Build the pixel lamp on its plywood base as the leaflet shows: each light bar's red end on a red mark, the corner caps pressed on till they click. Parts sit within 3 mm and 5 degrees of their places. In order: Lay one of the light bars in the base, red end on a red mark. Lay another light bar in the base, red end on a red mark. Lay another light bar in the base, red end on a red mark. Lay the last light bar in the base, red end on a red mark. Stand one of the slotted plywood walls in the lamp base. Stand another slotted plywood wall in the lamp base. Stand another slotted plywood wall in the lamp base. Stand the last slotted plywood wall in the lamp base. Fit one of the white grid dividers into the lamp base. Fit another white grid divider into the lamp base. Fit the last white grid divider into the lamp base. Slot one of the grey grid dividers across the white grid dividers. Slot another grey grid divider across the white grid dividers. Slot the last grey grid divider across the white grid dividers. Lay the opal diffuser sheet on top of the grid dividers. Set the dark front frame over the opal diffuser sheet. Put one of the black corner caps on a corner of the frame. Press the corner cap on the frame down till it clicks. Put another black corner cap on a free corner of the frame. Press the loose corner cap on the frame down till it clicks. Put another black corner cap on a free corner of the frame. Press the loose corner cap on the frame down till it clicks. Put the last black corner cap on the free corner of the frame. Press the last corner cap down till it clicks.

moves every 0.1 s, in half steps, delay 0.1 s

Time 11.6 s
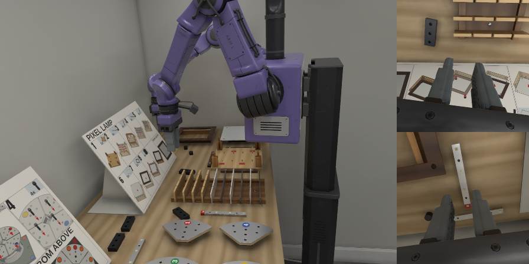C519 R449613583500600500484500401027e519512585 L470601494500600500467500406028e513483458

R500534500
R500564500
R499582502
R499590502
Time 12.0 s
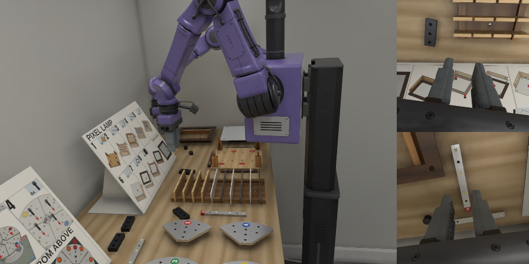C519 R449617583500600500484500401027e518515585 L470601494500600500467500406028e513483458

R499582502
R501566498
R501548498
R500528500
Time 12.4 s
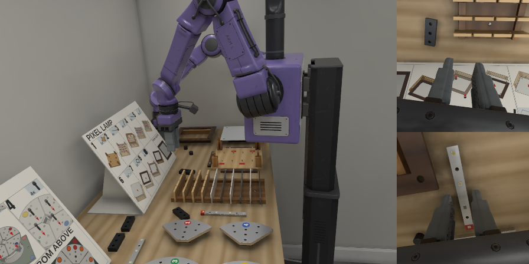C519 R449631583501600500484500401027e514523585 L470601494500600500467500406028e513483458

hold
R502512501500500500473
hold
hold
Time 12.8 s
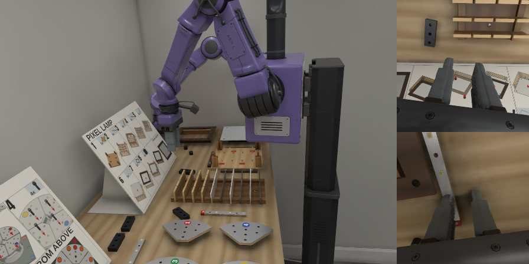C519 R448633583500600501484501401027e513525584 L470601494500600500467500406028e513483458

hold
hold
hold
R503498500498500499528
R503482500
